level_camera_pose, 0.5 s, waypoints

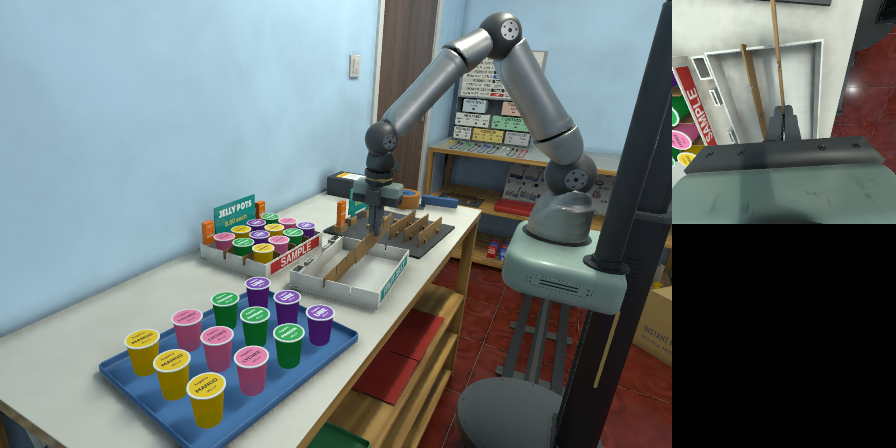R 111 385 988, 0 100 0, 91 0 -41, 2. Base. Camera 1262, 1 35 94, 100 -4 0
R528596497500600500591500459002 B500500500

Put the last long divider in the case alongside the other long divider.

R525602488500600500592500460000
